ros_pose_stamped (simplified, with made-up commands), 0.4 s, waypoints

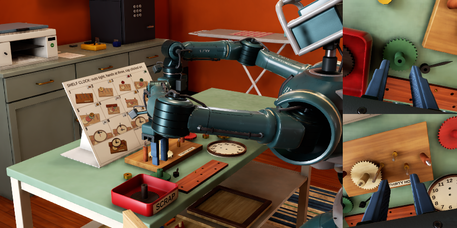R 532 -49 154, 1 0 -100, -15 -99 -1, 31. L 459 174 73, -1 0 -100, -15 -99 0, 31. Base. Camera -140 1253 604, 44 -85 -30, -89 -46 0
right_pose: {position: {x: 0.5320, y: -0.0487, z: 0.1536}, orientation: {x: -0.997, y: 0.077, z: -0.003, w: 0.003}}
right_gripper: {position: 0.0307}
left_pose: {position: {x: 0.4593, y: 0.1739, z: 0.0727}, orientation: {x: -0.997, y: 0.076, z: 0.004, w: 0.001}}
left_gripper: {position: 0.0307}
base: {forward: 0.0000, left: 0.0000, turn_left: 0.000}

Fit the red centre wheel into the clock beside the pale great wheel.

right_pose: {position: {x: 0.5409, y: -0.1880, z: 0.0808}, orientation: {x: -0.997, y: 0.077, z: 0.000, w: 0.000}}
left_pose: {position: {x: 0.4592, y: 0.1743, z: 0.0731}, orientation: {x: -0.997, y: 0.077, z: 0.003, w: 0.000}}
base: {forward: 0.0001, left: 0.0000, turn_left: 0.000}
